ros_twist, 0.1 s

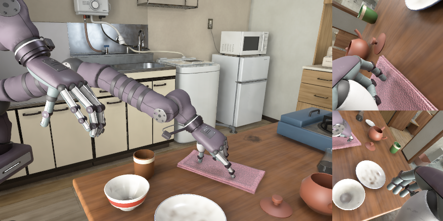R 576 -76 243, 0 0 -100, 100 0 0, 114, tips 15 -24 137, 21 109 141, 4 109 141, -13 110 136, -28 111 118. L 889 219 19, 26 32 -91, -81 59 -3, 80, tips 18 23 137, 15 -109 141, 6 -35 80, -9 -32 70, -22 -31 63. Camera 893 -524 442, -22 93 -30, 97 23 1

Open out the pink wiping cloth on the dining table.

right_twist: {linear: {x: 0.000, y: 0.000, z: 0.000}, angular: {x: 0.00, y: 0.00, z: 0.00}}
right_gripper: {position: 0.114}
right_thumb: {thumb_x: 0.000, thumb_y: 0.000, thumb_z: 0.000}
right_index: {index_x: 0.000, index_y: 0.000, index_z: 0.000}
right_middle: {middle_x: 0.000, middle_y: 0.000, middle_z: 0.000}
right_ring: {ring_x: 0.000, ring_y: 0.000, ring_z: 0.000}
right_little: {little_x: 0.000, little_y: 0.000, little_z: 0.000}
left_twist: {linear: {x: -0.028, y: -0.018, z: -0.002}, angular: {x: -0.28, y: 0.15, z: 0.50}}
left_gripper: {position: 0.080}
left_thumb: {thumb_x: 0.000, thumb_y: 0.000, thumb_z: 0.000}
left_index: {index_x: 0.000, index_y: 0.000, index_z: 0.000}
left_middle: {middle_x: 0.000, middle_y: 0.000, middle_z: 0.000}
left_ring: {ring_x: 0.000, ring_y: 0.000, ring_z: 0.000}
left_little: {little_x: 0.000, little_y: 0.000, little_z: 0.000}
